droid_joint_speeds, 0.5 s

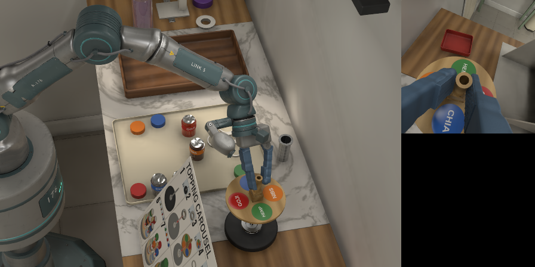R joints -14 43 80 -52 55 -77, 742 15 219, 35 -57 -74, -85 -52 1, 18. Torso joints 246. Base. Camera 806 -996 1589, -13 63 -76, 97 23 3

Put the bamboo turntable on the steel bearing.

[0.00, 0.07, 0.04, -0.07, -0.06, 0.11, 1.00, 0.000, 0.000, 0.000, 0.000]
